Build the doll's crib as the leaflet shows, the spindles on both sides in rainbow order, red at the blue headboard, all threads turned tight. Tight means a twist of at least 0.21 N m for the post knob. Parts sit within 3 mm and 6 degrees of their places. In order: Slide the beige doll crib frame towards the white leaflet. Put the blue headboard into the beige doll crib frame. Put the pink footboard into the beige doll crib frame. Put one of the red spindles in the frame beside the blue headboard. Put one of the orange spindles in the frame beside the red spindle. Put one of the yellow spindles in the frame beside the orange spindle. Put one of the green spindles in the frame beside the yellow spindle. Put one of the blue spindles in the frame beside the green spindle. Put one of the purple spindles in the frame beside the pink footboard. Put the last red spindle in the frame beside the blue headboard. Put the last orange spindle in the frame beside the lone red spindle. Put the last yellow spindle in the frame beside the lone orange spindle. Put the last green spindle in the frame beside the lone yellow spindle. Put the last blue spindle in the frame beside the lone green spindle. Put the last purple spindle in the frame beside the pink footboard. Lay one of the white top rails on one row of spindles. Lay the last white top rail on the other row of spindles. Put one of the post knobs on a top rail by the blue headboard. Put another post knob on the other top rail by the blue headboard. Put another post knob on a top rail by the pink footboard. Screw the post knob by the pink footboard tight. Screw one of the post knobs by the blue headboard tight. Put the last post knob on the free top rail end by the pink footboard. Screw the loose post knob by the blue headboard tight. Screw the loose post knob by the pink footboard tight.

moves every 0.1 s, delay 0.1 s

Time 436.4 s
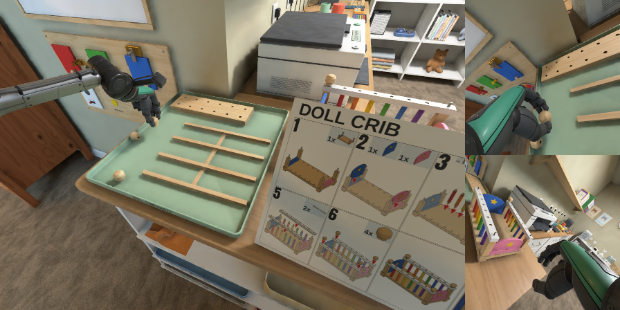C546 R657566322493596529480470593034t515522624i524571625m506571625r490540566l479539560e627535214 L436594385500600500501500400022t515473625i523437626m506435626r490458559l478459553e395535287 E511534

L540469491499507500500t500496499e508490507
L551480490499509500500t500497499i500501499m500502499r500501502l501501502e513493511
L555485490500509500500r500501502e515493512
L557489489500510500500t500495499
L556489489500510500500t500493499i499502500m500503499
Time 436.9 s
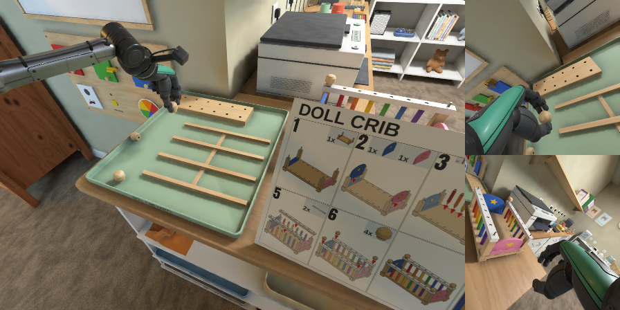C545 R657566322493596529480470593034t515522624i524571625m506571625r490540566l479539560e627535214 L460583381500600500487500401022t515474624i524437625m506435625r490459562l479460556e401531292 E511534

L556488489500510499500t500492499i499503500m500504499r500499498l500499499
L556488489500509500500m500504498l500499498
L556488488500509500500t500494499r499499498e527492515
L556488489500510500500t500496499m500503499e528492514
L555488489500510499500i500502499e529493513
